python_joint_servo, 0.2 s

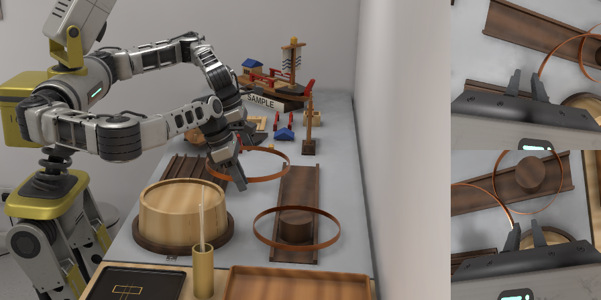R joints 96 37 -96 105 -107 76 -112, 513 -122 125, 41 4 -91, 4 -100 -3, 23. L joints 98 41 -98 109 72 -77 75, 500 144 124, 41 0 -91, 6 -100 3, 23. Torso joints 431. Base. Camera 705 -1605 811, -14 92 -37, 99 15 -1
right.servo_j([1.677, 0.651, -1.667, 1.824, -1.875, 1.324, -1.955])
right.gripper.move(0.023)
left.servo_j([1.714, 0.710, -1.714, 1.898, 1.261, -1.338, 1.311])
left.gripper.move(0.023)
torso.move(0.431)
base.move(0.000, 0.000, 0.000)

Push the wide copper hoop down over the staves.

right.servo_j([1.699, 0.782, -1.687, 1.965, -1.866, 1.302, -1.953])
right.gripper.move(0.025)
left.servo_j([1.736, 0.637, -1.726, 1.975, 1.262, -1.363, 1.459])
left.gripper.move(0.025)
torso.move(0.432)
